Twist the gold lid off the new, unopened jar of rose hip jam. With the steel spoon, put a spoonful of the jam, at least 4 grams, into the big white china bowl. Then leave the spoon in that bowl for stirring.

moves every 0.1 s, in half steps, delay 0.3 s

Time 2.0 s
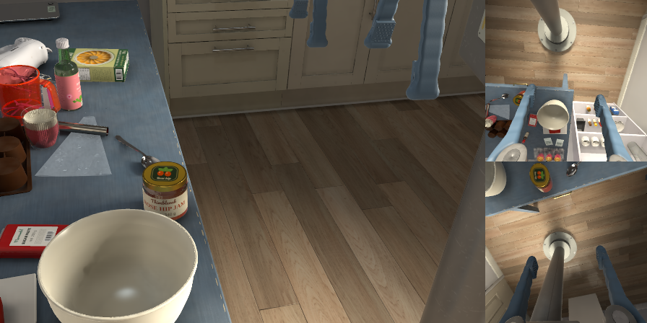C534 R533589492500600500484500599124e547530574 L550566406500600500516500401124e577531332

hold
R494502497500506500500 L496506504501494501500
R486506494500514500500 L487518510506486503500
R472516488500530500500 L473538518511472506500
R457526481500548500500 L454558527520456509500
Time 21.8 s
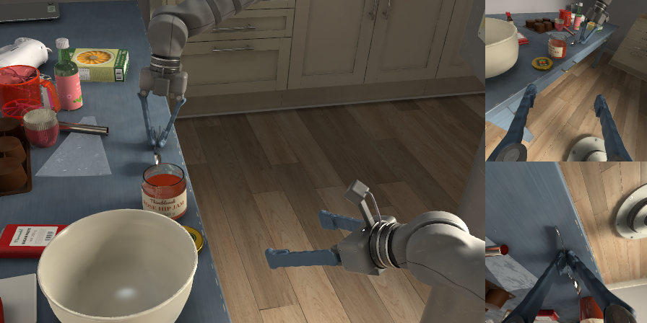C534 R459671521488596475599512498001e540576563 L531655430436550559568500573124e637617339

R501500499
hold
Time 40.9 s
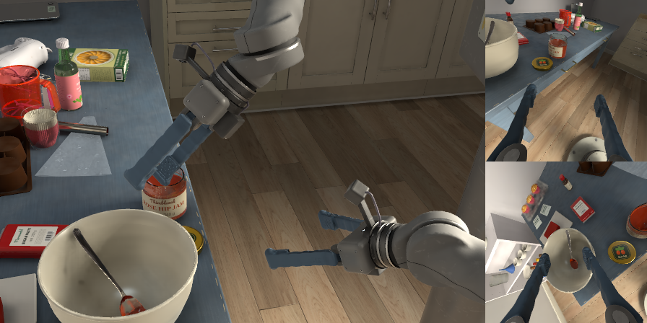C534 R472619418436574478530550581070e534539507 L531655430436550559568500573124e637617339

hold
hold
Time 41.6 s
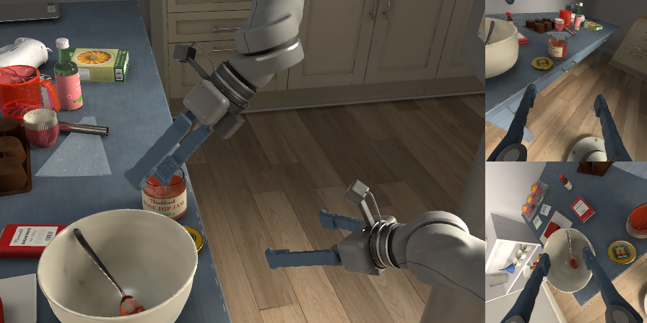C534 R472619418436574478530550581070e534539507 L531655430436550559568500573124e637617339

done
